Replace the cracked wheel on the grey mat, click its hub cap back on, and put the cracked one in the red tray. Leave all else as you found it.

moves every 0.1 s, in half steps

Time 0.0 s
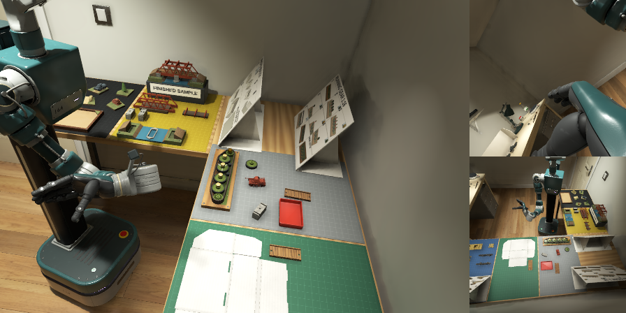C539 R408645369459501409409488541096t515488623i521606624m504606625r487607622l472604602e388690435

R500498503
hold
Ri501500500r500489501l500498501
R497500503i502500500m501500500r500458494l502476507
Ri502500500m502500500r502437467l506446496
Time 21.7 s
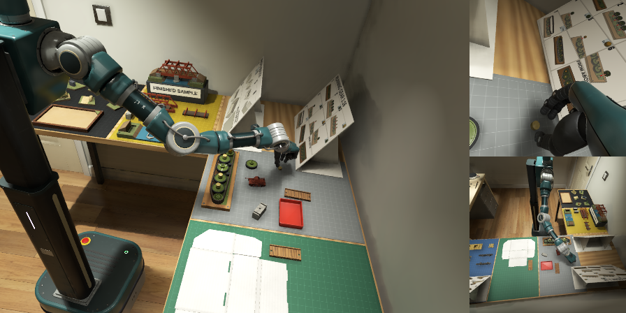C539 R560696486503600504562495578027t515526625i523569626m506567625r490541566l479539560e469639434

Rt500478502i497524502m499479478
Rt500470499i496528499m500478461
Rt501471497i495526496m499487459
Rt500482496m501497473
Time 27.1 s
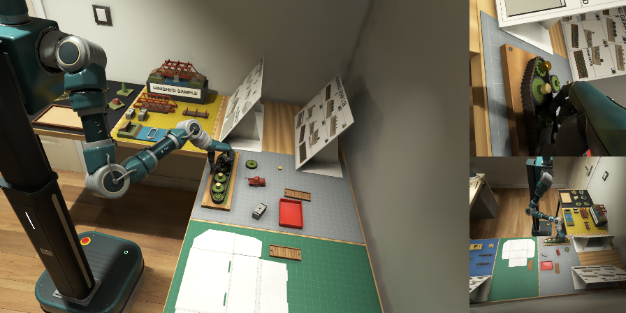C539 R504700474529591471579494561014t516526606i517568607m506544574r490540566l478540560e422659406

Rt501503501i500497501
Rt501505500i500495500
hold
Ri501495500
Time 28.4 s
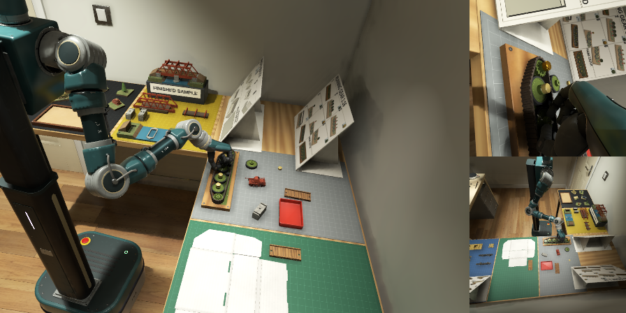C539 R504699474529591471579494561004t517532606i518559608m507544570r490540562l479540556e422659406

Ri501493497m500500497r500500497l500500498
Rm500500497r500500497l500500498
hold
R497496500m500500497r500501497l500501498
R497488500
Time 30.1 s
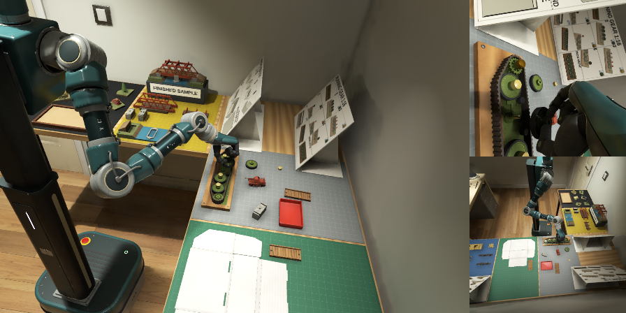C539 R511688468530591472575495566005t518532606i518559608m507544567r490542559l478541554e428653401

R562496429500480500500t500502499
R552510424500482500500t500503498i501495497m500500499r500500499l501500499
R545522423500484500500m500500498r500501498l501500498
R539534423500484500500t500504498i501494497m500500497
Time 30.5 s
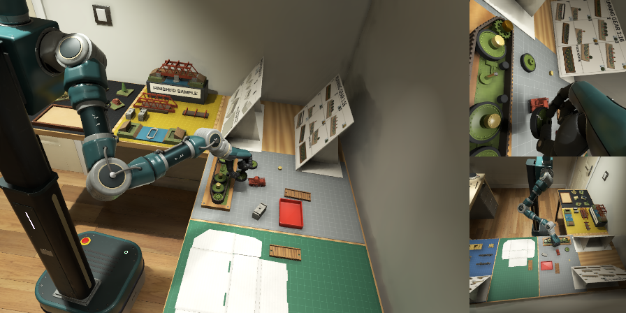C539 R520690455533591476567495574004t518532606i519559608m507544566r490542558l479541553e431642390

R534540426501486499500t500504497i501493496r500501498l500501498e498474477
R525542437501490499500e493490490
R515540452499494499500m500501499e493502498
R507536476499496499500t500503498i501495498e496514510
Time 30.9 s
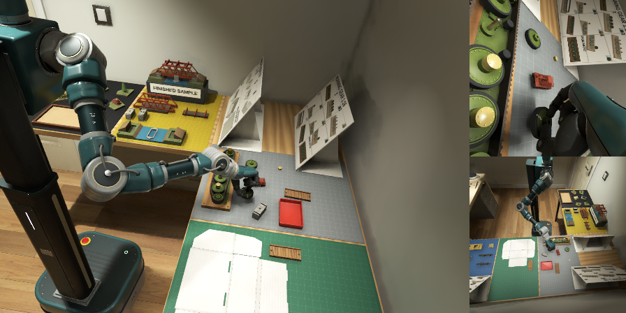C539 R527699441535591479561495579005t518533606i518559608m507545563r490543556l478542551e430638387

R502536493t500501498i501496498e494524517
R499528501t499500499m500499502r500499501l500499501
R497520503r500499502l500499502
R497510503m500499503
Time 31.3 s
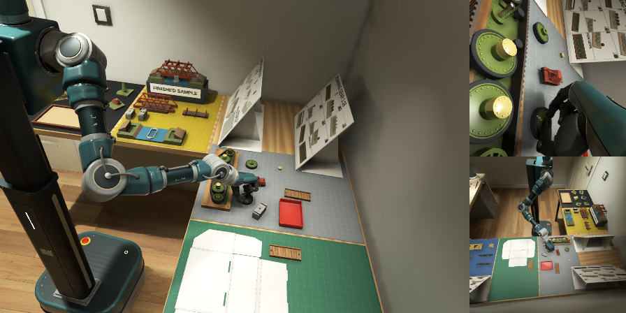C539 R527705441535591479561494579005t517532606i519559608m507544565r490542558l478541552e428641389

Rt500501499r500500502l501499502
hold
hold
Ri500499499
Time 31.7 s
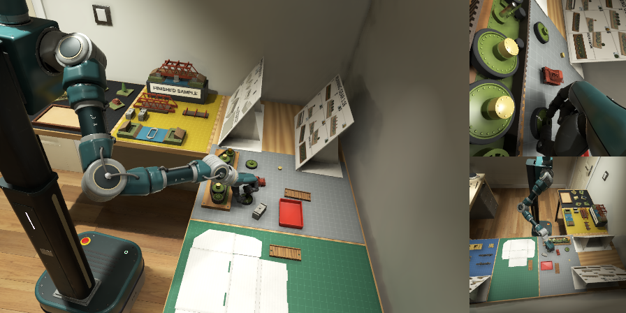C539 R527705441535591479561494579005t517532606i519559608m507544566r490542559l479540554e428642389

Rt499500500i500499500r500500499l500501499
Rt500499500i500501500
Rt500498501i500502500
Rt500497500i500503500
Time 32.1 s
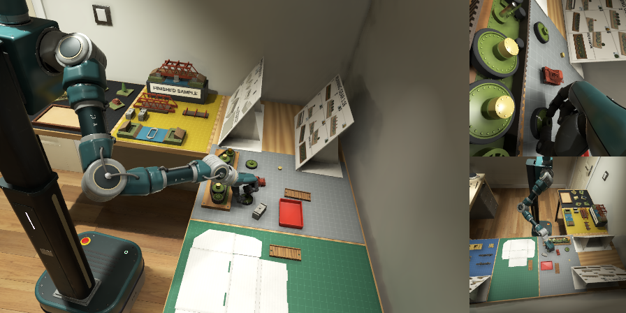C539 R527705441535591479561495579007t517530607i518561608m507544566r490542558l478541553e428642389

Rt500497500i500503500
Rt500496500i499506500m500500503r500499503l500498502
Rt500498500m500499505r500498503l500499504
Rm500500506r500497504
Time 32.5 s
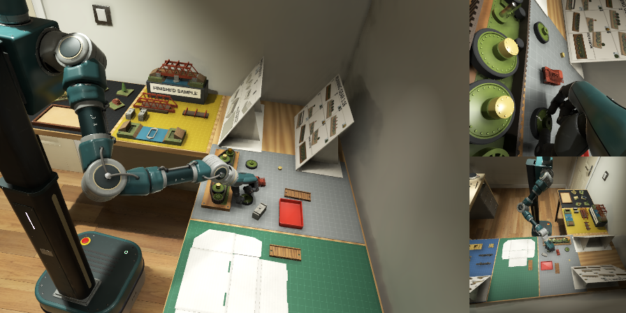C539 R527705441535591479561495579014t517526606i518567608m507543570r490540561l478540556e428642389

Rr500498503l500500503
Rm500500503r500500502
Rr500500502l500500502
R499498501
R499494501r500501502l501500501
R499488501l501499501
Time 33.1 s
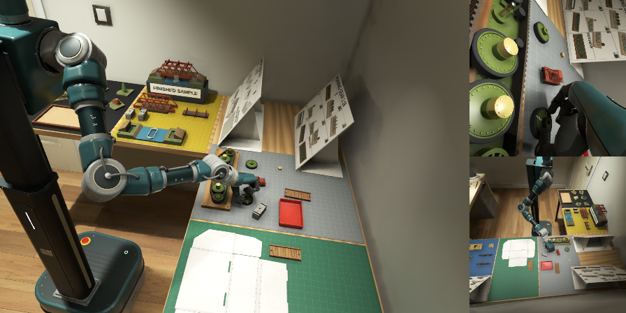C539 R527705441535591479561495579014t517526606i518567608m507543574r490539565l478540559e428641389

R497480503
R497474503
R497472503
R499476501
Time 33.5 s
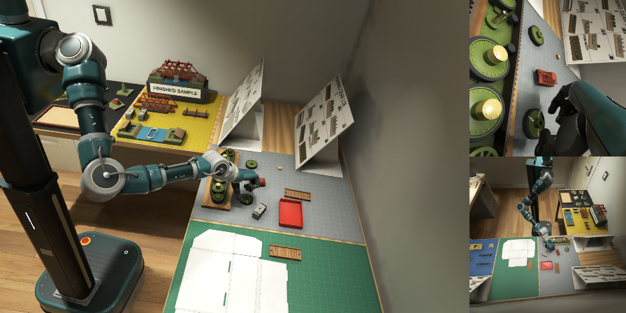C539 R527700441535591479561495579014t517526606i518567608m507543574r490540566l479539560e428640388

hold
hold
hold
hold
R504492544500494500500
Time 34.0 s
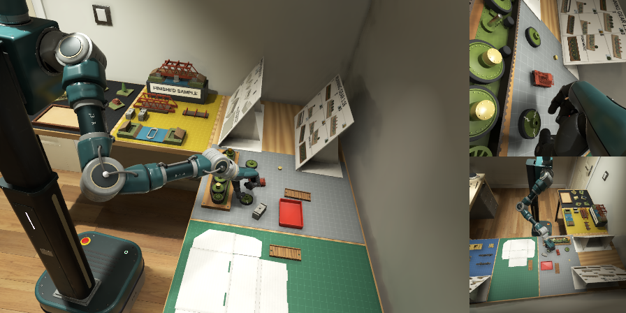C539 R527698441535591479561495579014t517526606i518567608m507543574r490540566l479539560e428639387

R510482585500486500500
R514476612499482499500
R511476609499480499500
R510478608500476500500
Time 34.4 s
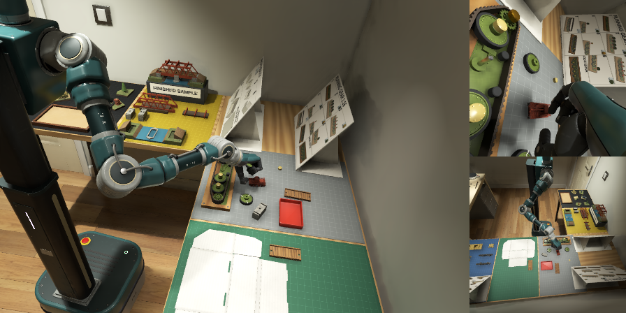C539 R529695459538591483552495585014t517526606i517567608m507543574r490540566l479539560e438641393

R508480606500472500500
R510488608499468499500
R511498603499466499500
R511508589500470500500
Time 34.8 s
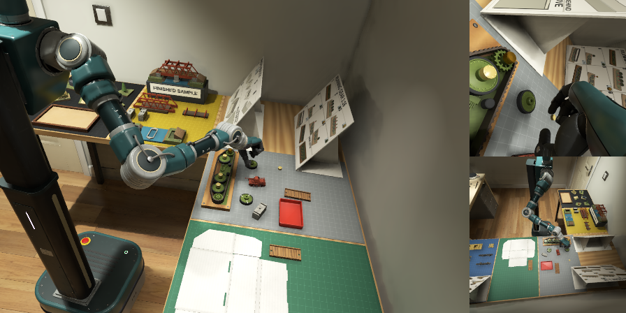C539 R531692478541591489535495593014t517526606i517567608m507543574r490540566l479539560e452637401

R509512569501478499500
R504508538501488499500
hold
hold
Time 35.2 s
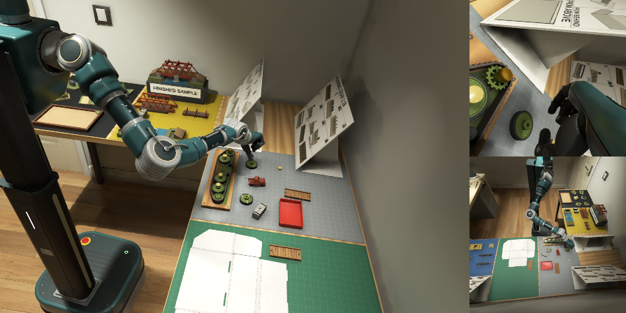C539 R533694490542591495523495597014t517526606i517567608m507543574r490540566l479539560e458635406

hold
hold
hold
R496500501
hold
